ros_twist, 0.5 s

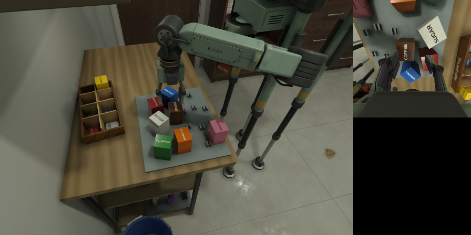R 567 181 925, 1 0 -100, 100 -9 1, 63. Base. Camera 681 686 1410, -17 -64 -75, -97 26 1

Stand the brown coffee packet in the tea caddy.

twist: {linear: {x: -0.031, y: 0.026, z: -0.026}, angular: {x: 0.00, y: 0.00, z: -0.03}}
gripper: {position: 0.063}
cmd_vel: {linear: {x: 0.000, y: 0.000}, angular: {z: 0.000}}
